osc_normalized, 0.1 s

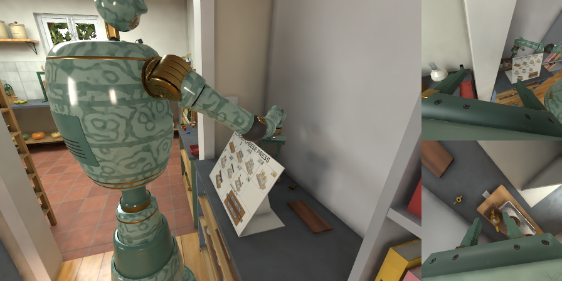R 510 -420 149, -1 0 -100, -30 95 0, 48. L 464 301 571, 40 -80 -45, -91 -40 -10, 110. Base. Camera -392 -657 593, 77 51 -38, 55 -83 -1

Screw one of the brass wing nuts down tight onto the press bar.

[0.070, -0.012, 0.002, -0.002, 0.001, 0.092, 0.13, 0.000, 0.000, 0.000, 0.000, 0.000, 0.000, -1.00, 0.000, 0.000, 0.000]
